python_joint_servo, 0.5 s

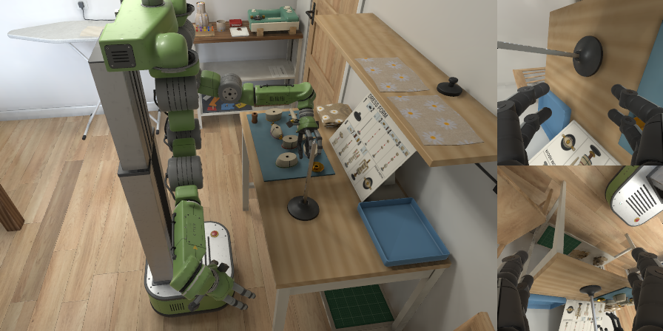R joints 89 -5 80 14 146 144 -91, 178 -568 121, 36 37 -86, -64 76 6, 126, tips 18 -74 147, 18 74 147, -18 74 147, -18 -74 147. L joints -8 6 57 29 83 -106 -41, 556 -61 153, -4 -76 -65, -15 65 -75, 78, tips 19 47 147, 18 -47 147, -18 -47 147, -18 47 146. Torso joints 767. Base. Camera 154 -1090 1049, 11 74 -67, 99 -14 1
right.servo_j([1.558, -0.089, 1.399, 0.249, 2.552, 2.507, -1.588])
right.gripper.move(0.126)
right.move_thumb(0.018, -0.074, 0.147)
right.move_index(0.018, 0.074, 0.147)
right.move_middle(-0.018, 0.074, 0.147)
right.move_ring(-0.018, -0.074, 0.147)
left.servo_j([-0.137, 0.102, 0.997, 0.512, 1.449, -1.857, -0.716])
left.gripper.move(0.078)
left.move_thumb(0.019, 0.047, 0.147)
left.move_index(0.018, -0.047, 0.147)
left.move_middle(-0.018, -0.047, 0.147)
left.move_ring(-0.018, 0.047, 0.146)
torso.move(0.767)
base.move(0.000, 0.000, 0.000)

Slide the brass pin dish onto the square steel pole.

left.servo_j([-0.164, -0.030, 0.941, 0.844, 1.050, -1.716, -1.318])
left.move_thumb(0.019, 0.046, 0.147)
